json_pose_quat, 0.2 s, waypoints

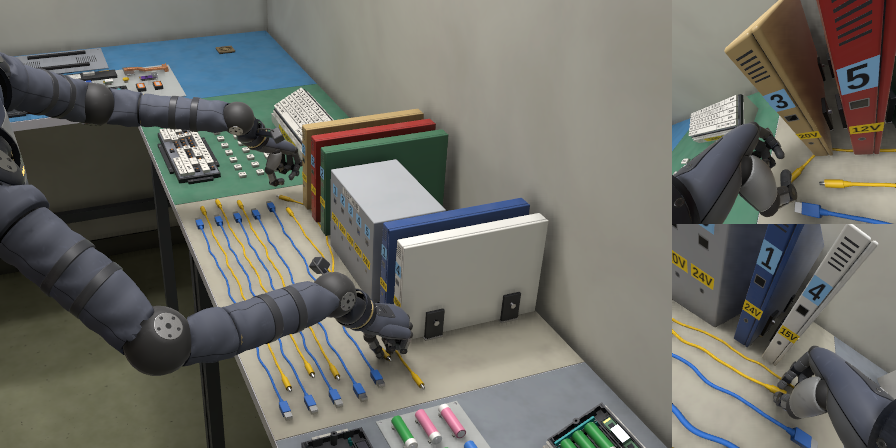R 679 -271 17, 8 15 -99, 99 6 9, 0, tips 15 38 124, 16 57 126, 7 43 67, -10 41 59, -21 40 54. L 691 345 48, 7 -8 -99, -88 -47 -3, 8, tips 17 -30 106, 18 -63 108, 6 -43 74, -10 -40 66, -21 -39 59. Base. Camera 167 -1375 983, 31 81 -50, 94 -35 1
{"right": {"position": [0.679, -0.271, 0.017], "rotation": [0.022, -0.679, -0.729, -0.080], "gripper": 0.000, "thumb": [0.015, 0.038, 0.124], "index": [0.016, 0.057, 0.126], "middle": [0.007, 0.043, 0.067], "ring": [-0.010, 0.041, 0.059], "little": [-0.021, 0.040, 0.054]}, "left": {"position": [0.691, 0.345, 0.048], "rotation": [0.014, 0.855, -0.516, 0.052], "gripper": 0.008, "thumb": [0.017, -0.030, 0.106], "index": [0.018, -0.063, 0.108], "middle": [0.006, -0.043, 0.074], "ring": [-0.010, -0.040, 0.066], "little": [-0.021, -0.039, 0.059]}, "base": [0.000, 0.000, 0.000]}

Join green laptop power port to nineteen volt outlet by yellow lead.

{"right": {"thumb": [0.016, 0.045, 0.122], "index": [0.017, 0.050, 0.123]}, "left": {"position": [0.692, 0.344, 0.043], "rotation": [0.014, 0.857, -0.513, 0.052], "gripper": 0.009, "thumb": [0.017, -0.031, 0.106], "index": [0.017, -0.064, 0.108], "middle": [0.006, -0.043, 0.075], "little": [-0.022, -0.039, 0.059]}}
